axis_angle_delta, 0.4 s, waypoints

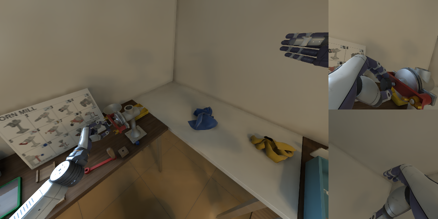R 483 -367 572, 64 77 -2, 77 -64 -4, 96, tips 15 -12 123, 21 106 124, 4 106 125, -13 107 122, -28 104 102. L 511 284 192, 78 -51 -36, -62 -58 -53, 25, tips 15 -27 124, 24 -66 126, 6 -67 125, -11 -43 56, -22 -42 51. Head -2 40. Camera 135 -2 620, 76 -2 -64, -3 -100 0

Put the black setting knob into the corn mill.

right position: 0.0 0.0 0.0
left position: 0.2 -0.3 0.0; rotation: -0.02 -0.24 0.97 0.1; gripper: 1.0; thumb: 0.2 -1.9 -0.5; index: -0.2 1.1 -0.3; middle: 0.0 0.8 -0.3; ring: 0.0 0.0 0.0; little: 0.1 0.0 0.0
